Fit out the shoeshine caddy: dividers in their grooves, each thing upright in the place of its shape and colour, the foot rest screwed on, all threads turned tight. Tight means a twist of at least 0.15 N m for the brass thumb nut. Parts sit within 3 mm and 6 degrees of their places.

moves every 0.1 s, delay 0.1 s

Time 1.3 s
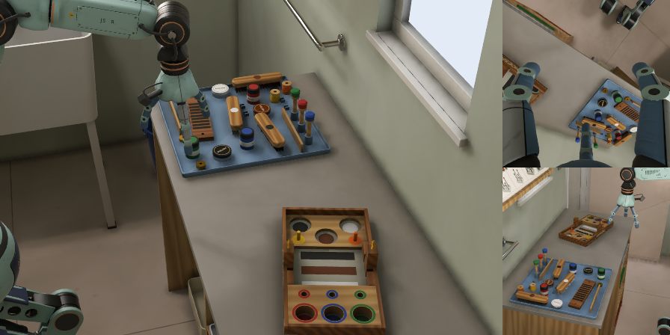C538 R460732594500600499470501595142t500418647i571541647m429541647e373661587

hold
B504500500
B513499500
B526497500
B539496500
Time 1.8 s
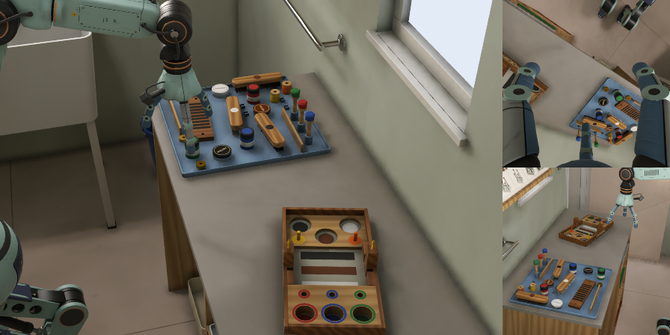C538 R463732595501600500470501595142t500418647i571541647m429541647e375661587

B549495500
B556495500
B560495500
B563494500
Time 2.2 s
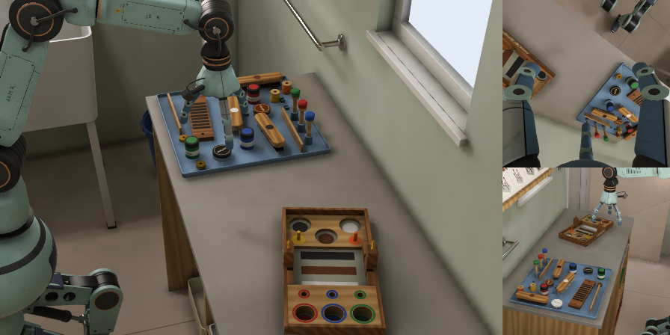C538 R485732599500600500470501595142t500418647i571541647m429541647e395661591

B561494499
B556495499
B549496500
B539496500
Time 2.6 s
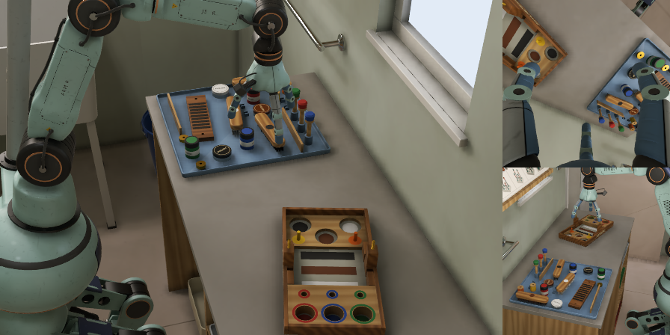C538 R511733605500600499470501595142t500418647i571541647m429541647e421661597

B528497500
B516498500
hold
hold
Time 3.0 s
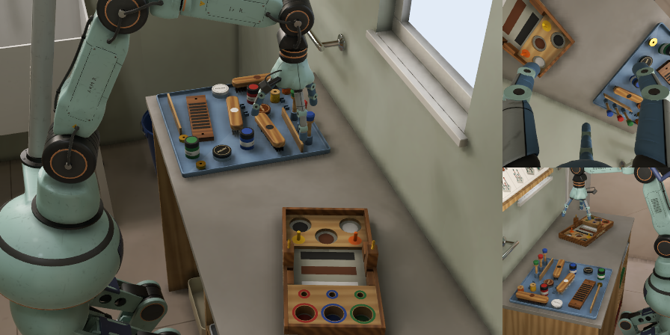C538 R522733607500600499470501595142t500418647i571541647m429541647e434661599

hold
hold
hold
hold
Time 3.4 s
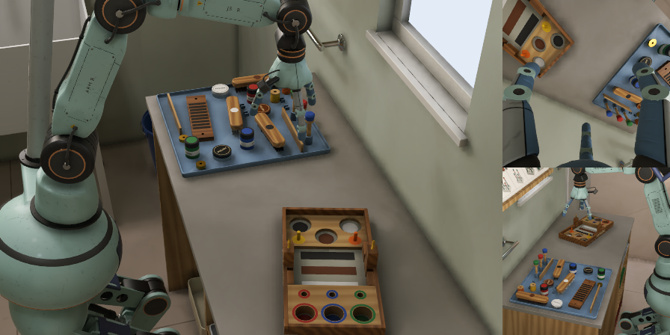C538 R521732607500600499470501595142t500418647i571541647m429541647e434661599

hold
R497492504500502500500t500511500i491495500m509495500
R492486510500505500500t500512500i490494500m510494500
R480489522500509500500t500511500i491495500m509495500
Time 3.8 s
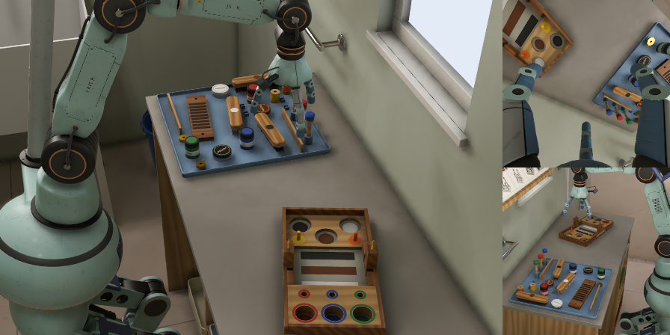C538 R520730608500600499472501596135t500424647i566538647m434538647e434661599

R470496533500512500500t500507499i491495499m509495499
R466502539500515500500t500506500i491495500m509495500
R466507539500516501500t500505500i491495500m509495500
R466510538501517501500t500506500i490494500m510494500
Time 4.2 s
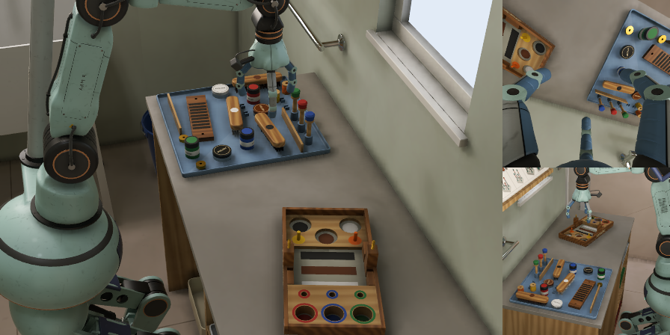C538 R507729622501600499491501600111t500435647i554531647m446531647e424657600

R466510538501518500500t500507500i490494500m510494500
R467510537501519500500t500508500i490494500m510494500
R469510536501519501500t500508500i490494500m510494500
R470510534501518501500t500508500i490494500m510494500
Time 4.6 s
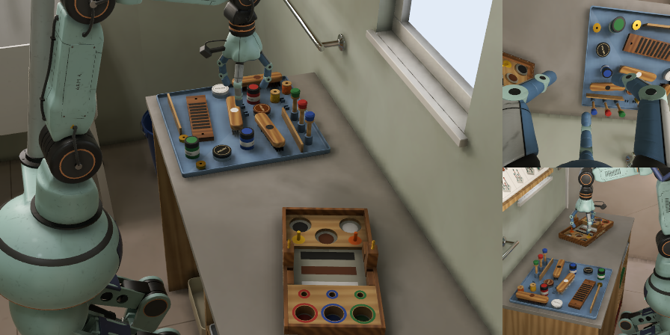C538 R493733639501600499519501598087t500444647i543524647m457524647e417655599

R470510533501518501500t500508500i489494500m511494500
R470509533501518501500t500508500i489494500m511494500
R472510533501518501500t500511500i489494500m511494500
R472512533500518501500t500512500i489494500m511494500
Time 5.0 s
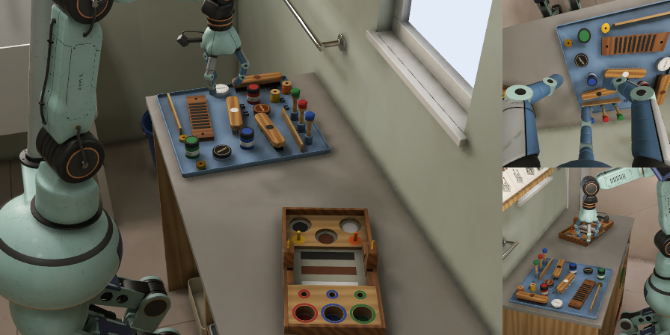C538 R480737654501600499545500589061t500454647i530517647m470517647e415655598

R471513533500519501500t500512500i493496500m507496500
R472514533501519500500t500513500i495497500m505497500
R472516533501518500500t500513500i496498500m504498500
R471519533501518501500t500503499i495497498m505497498
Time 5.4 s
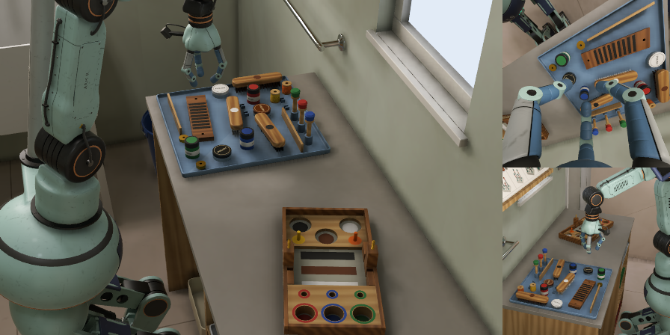C538 R467743668501600499568500573037t500470647i521512647m479512647e417655601

R472523532501518501500t500513495i481489491m519489491
R473528532501518500500t500505499i495497498m505497498
R473532531501518500500t500512496i489493494m511493494
R476538527501517501500t500498502i510506504m490506504
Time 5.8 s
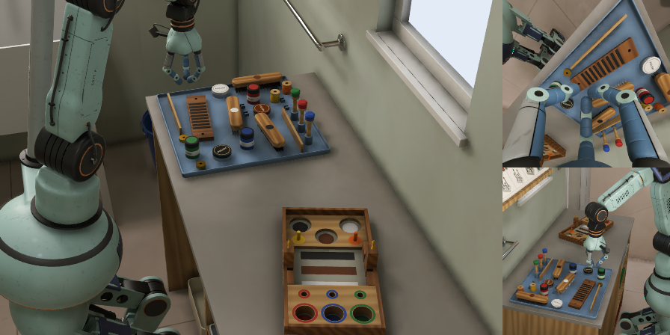C538 R455754682501600499585500552013t500480644i510506643m490506643e420657608

R481543522501516501500t500497502i509505504
R487542515500513500500t500495503m490506505
R493538509500510500500
R497529504501507500500
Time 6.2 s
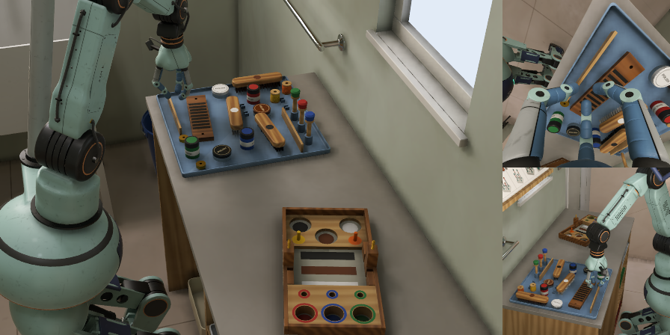C538 R447772691501600499595500532026t500478646i518510646m482511646e424661620

R499518501
R500509500501501500500
hold
hold
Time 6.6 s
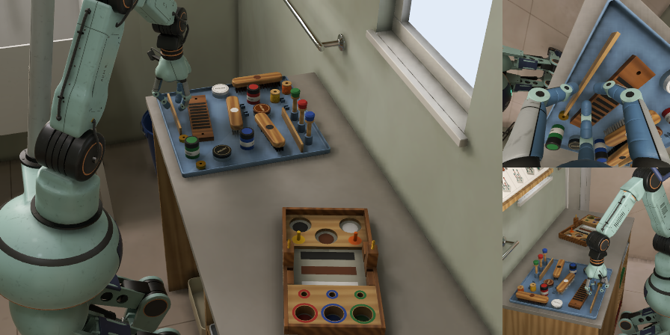C538 R447779692500600500596500527028t500478647i518511646m481511647e426663625

hold
hold
R499505501
R498509503
R499511503
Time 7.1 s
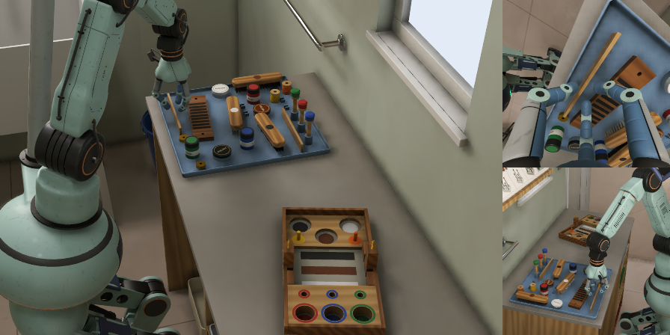C538 R446780692500600500596500528028t500478647i518511646m481511647e426664625

R500512501
R500509499
R500506500501500501500
hold
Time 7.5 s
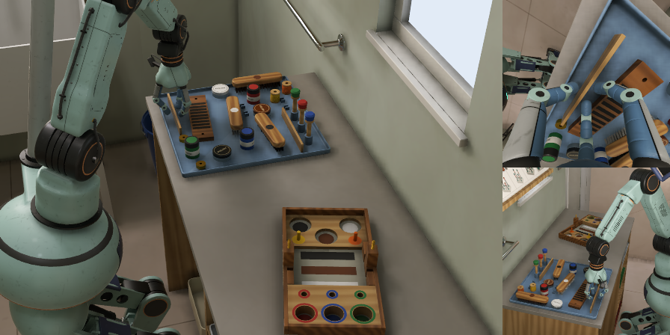C538 R446784692500600500596500528028t500478647i519511646m481511647e427665628

R500501500500500500500
hold
hold
Rt500512500i490494500m510494500
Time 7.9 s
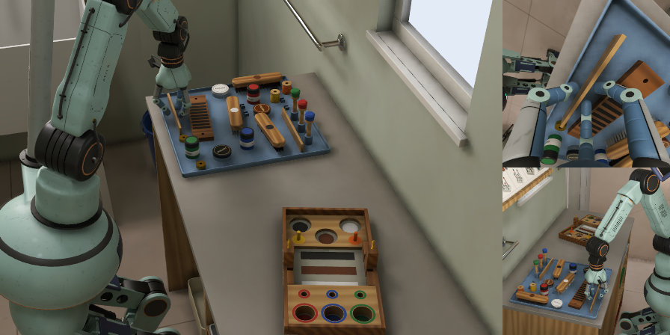C538 R446785692500600500596500528028t500478647i519511646m481511647e427665629

Rt500503499i497498499m504497498
Rt500503500i497498500m504498500
Rt500505500i496498500m505497500
Rt500504501i497498501m503498501
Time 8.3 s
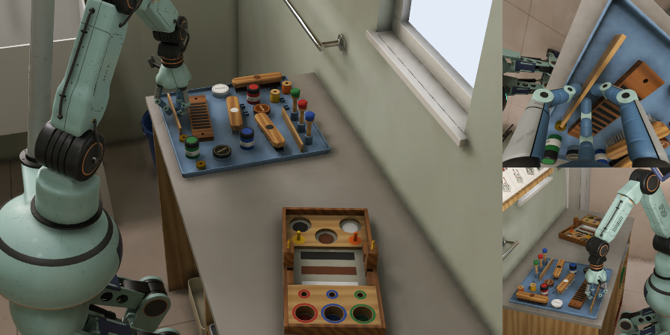C538 R446785692500600500596500528017t500483646i514508646m486508646e427665629

Rt500505500i496498500m504497500
Rt500502498i497498497m504498497
Rt500507496i492495495m509495495
Rt500510494i489493493m512492492
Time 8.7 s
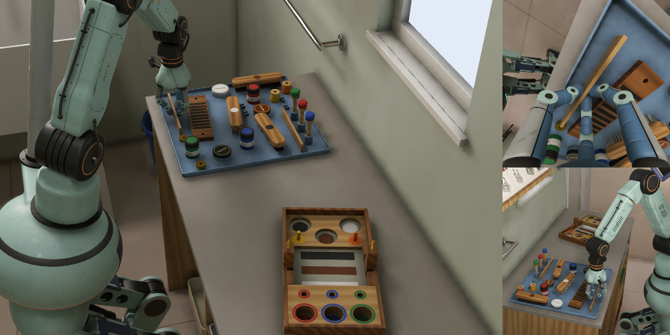C538 R446785692500600500596500528008t500487647i510506646m491506646e427665629

Rm509493494
R500496500t500511494i493493495m507493495
R500489500i494493496
R502479496500499500500m506492496
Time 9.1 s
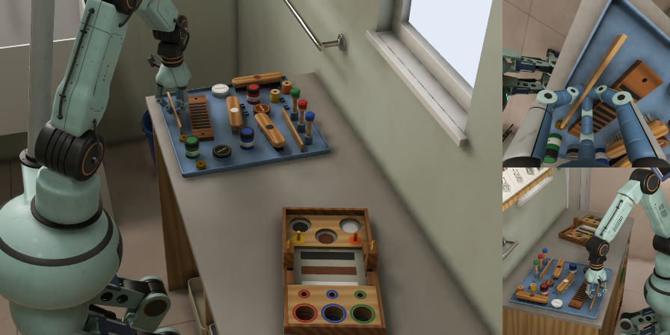C538 R446784692500600500596500528003t500488646i507505644m494505644e427665628

R506469490501497500500
R513467479501494500500
R520473466501493500500
R525481458501492500500t500511495i495492496m505491495
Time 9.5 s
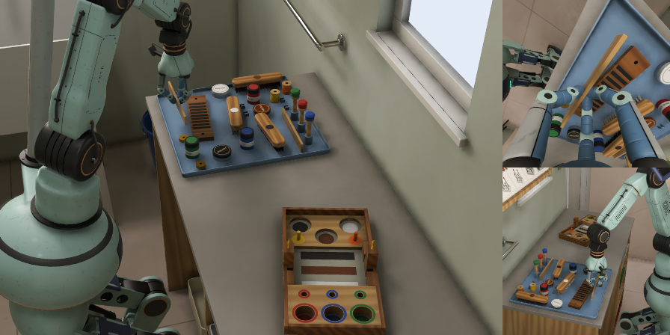C538 R450771686500600502594499534003t500488646i507505644m494505645e424661619

R527488455502491500500
R528493453501490499500t500510495i491494494m509493493
R529495452501490499500
R529496453501490499500
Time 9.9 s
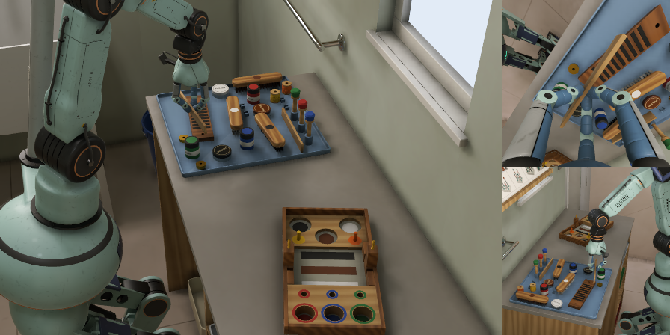C538 R462766666500600505588498547003t500487646i507505644m494505644e420656604

R529496453501489499500
R529497453500489499500
R529497453500488498500
R529497452501488498500
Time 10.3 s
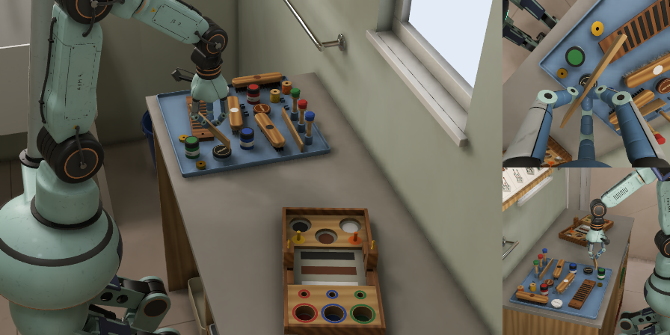C538 R475764645499600507579496561003t500488646i506505644m494505644e415655598

R529496453501488498500
R530496453500488498500
R530497453500488498500
R530497452501487498500
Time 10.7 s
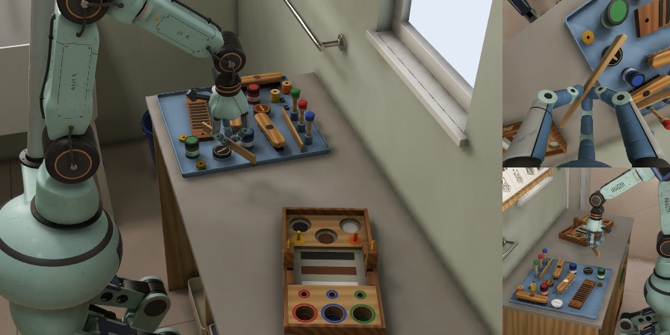C538 R488762624500599510567493574003t500488646i506505644m494505644e415655598

R530497452501487498500
R529497452500488498500
R530497453500488498500
R530497452500488498500
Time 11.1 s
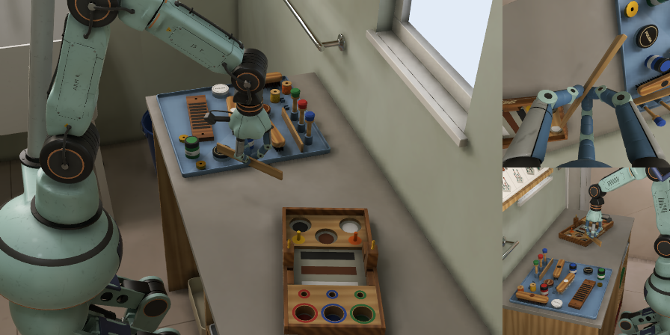C538 R501761603500599513551489585003t500488646i506505644m494505644e422657598

R530497452500488498500
R530497452501488498500
R530497452501488498500
R530497452501489498500
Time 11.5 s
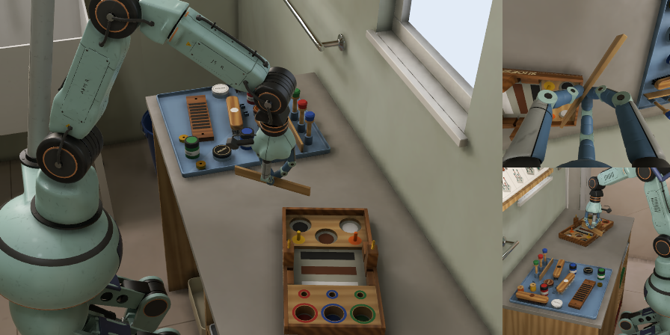C538 R513759582500599515534486593003t500488646i506505644m494505644e434661594

R530497453501489498500
R529497453501490498500
R529497452501490497500
R529497452501491497500
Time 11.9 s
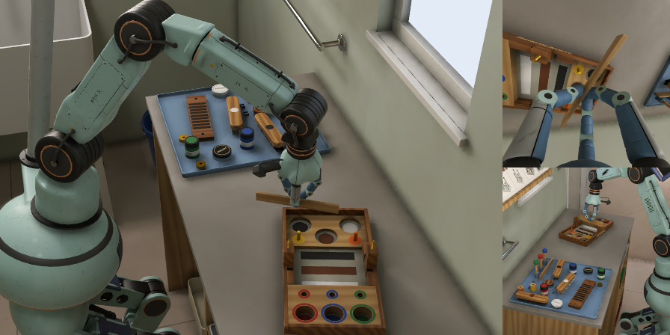C538 R526758562500598517518483597003t500488646i506505644m494505644e448668584

R530499452501492498500
R528507455501492498500
R525518460501493498500
R517529472501495498500
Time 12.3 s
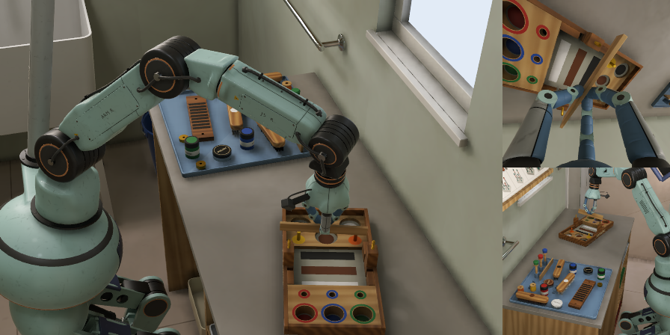C538 R538759541500598519505481598003t500488646i506505644m494505644e461681571

R508538488
R502536498
R500526501
R500514500
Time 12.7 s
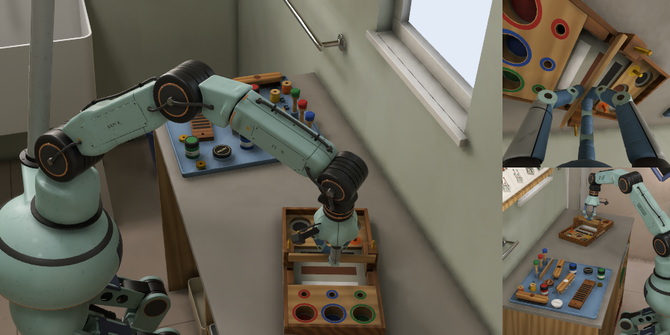C538 R542774536500598520502480598003t500488646i506505644m494505644e467691564

hold
R500501501
hold
R500500500
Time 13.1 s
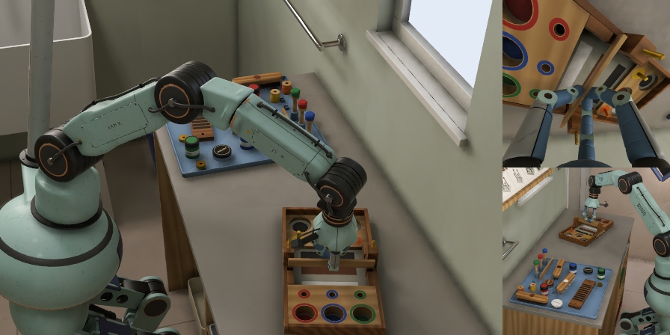C538 R542776536500598520502480598003t500488646i506505644m494505644e468692564

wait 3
R500501500500499500500
R500504501
R500505501500499501500
R500504500
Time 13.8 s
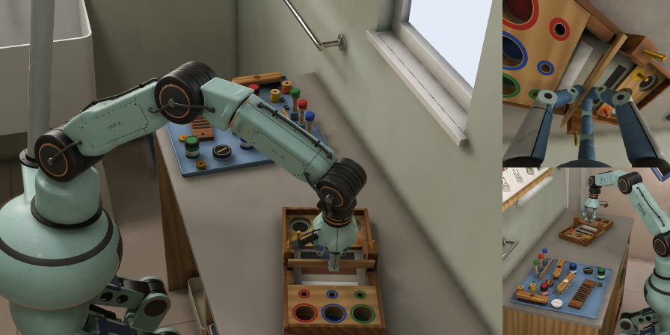C538 R542777536500598520501480598003t500488646i506505644m494505644e468692564

R500504500
R500503500
R500502499
R500502498
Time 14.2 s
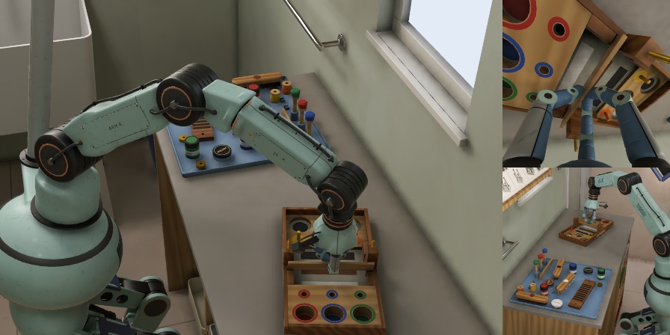C538 R542779536499598520501480598003t500488646i506505644m494505644e469693564

R500502498498500500500
R500502501495500500500
R500502503491500500500m509493494
R500503504489500500500
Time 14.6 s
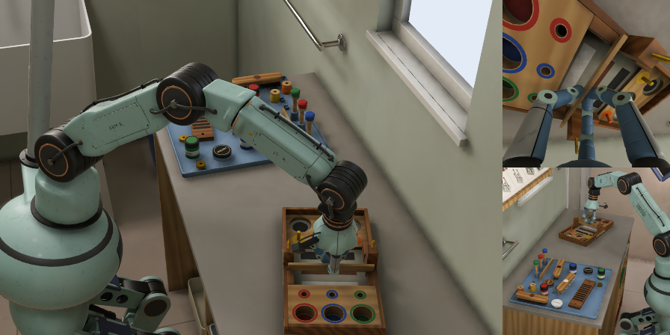C538 R542779536499599517500483599003t500488646i506505644m494505644e469692565

R500503505488500500500
R500505504488500500500
R500505504489500500500
R500505503492500501500
